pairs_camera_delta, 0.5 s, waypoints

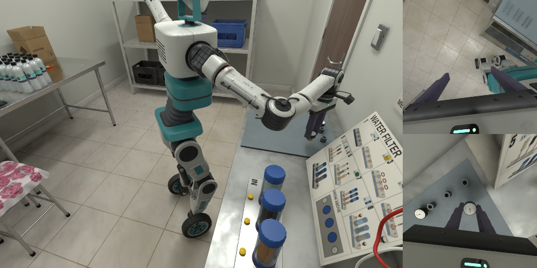R 479 -2 915, 3 81 59, -86 32 -40, 38. L -10 -583 1223, 3 80 59, 36 54 -76, 128. Base. Camera 633, -3 -80 -59

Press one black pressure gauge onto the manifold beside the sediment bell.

R: position x=-129 y=+54 z=-120 rotation rx=+0.4 ry=+7.7 rz=+6.2 grip=-9 | L: position x=+0 y=+0 z=+0 | base forward=+0 left=+0 turn_left=+0.0
